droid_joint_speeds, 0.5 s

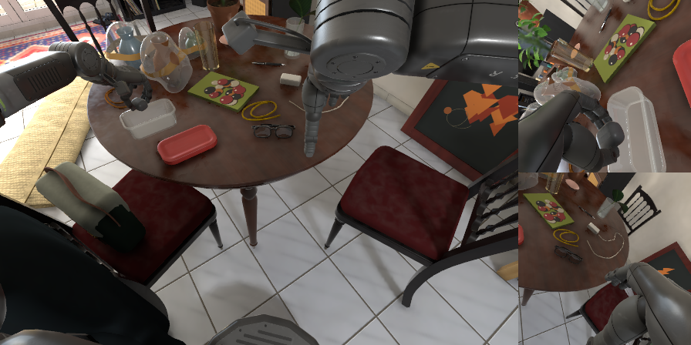R joints 112 19 -85 113 -108 96 -88, 431 6 1046, 0 0 -100, 100 0 0, 96, tips 15 -12 123, 21 106 124, 4 106 125, -13 107 122, -28 104 102. L joints 92 56 -101 55 100 -38 -28, 639 511 853, 9 23 -97, -94 34 0, 30, tips 15 -23 124, 24 -68 125, 7 -68 125, -10 -43 56, -22 -41 51. Torso joints 246. Camera 110 19 1326, 58 14 -80, 22 -98 -2

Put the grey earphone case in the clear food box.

[0.00, 0.00, 0.00, 0.00, 0.00, 0.00, 0.00, 0.00, 0.000, 0.000, 0.000, 0.000, 0.000, 0.000, 0.000, 0.000, 0.000, 0.000, 0.000, 0.000, 0.000, 0.000, 0.000, -0.32, -0.12, 0.10, -0.22, 0.14, 0.20, -0.21, 0.84, 0.000, 0.000, 0.000, 0.000, 0.000, 0.000, 0.000, 0.000, 0.000, 0.000, 0.000, 0.000, 0.000, 0.000, 0.000, 0.000]
